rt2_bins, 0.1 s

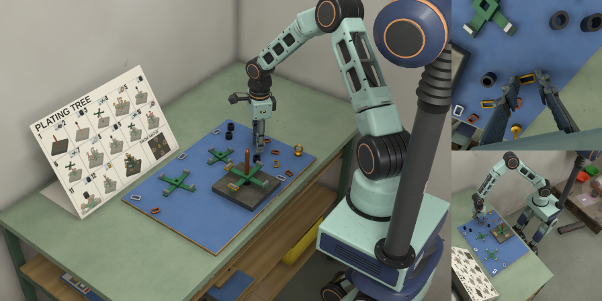R 512 -185 34, 0 -1 -100, 75 -66 0, 33. Base. Camera -315 1052 1156, 48 -62 -61, -79 -61 0

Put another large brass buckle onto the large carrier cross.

0 127 129 136 128 128 132 205 128 128 128
